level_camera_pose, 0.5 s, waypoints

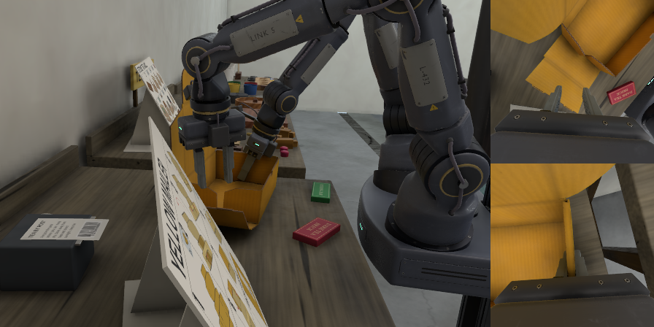R 13 370 1115, -36 93 8, 21 0 98, 9. L -43 271 787, 8 99 11, 91 -11 39, 40. Base. Camera 394, 1 29 96, 100 -5 0
R503592529464593508521500598009 L489568447508599511591489539040 B500500500

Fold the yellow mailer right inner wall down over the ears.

R504593532463593504511500599004 L498570439508597522564478573040
